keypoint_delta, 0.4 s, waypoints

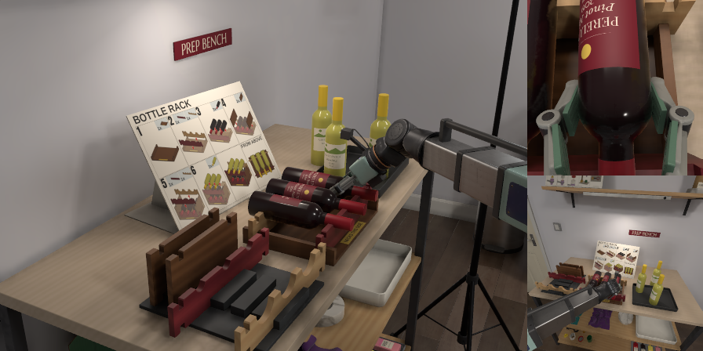R 174 577 1310, -63 70 33, 47 0 88, 59. Camera 642, 0 38 93, 100 0 0

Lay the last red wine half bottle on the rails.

R500500501493502486507502511
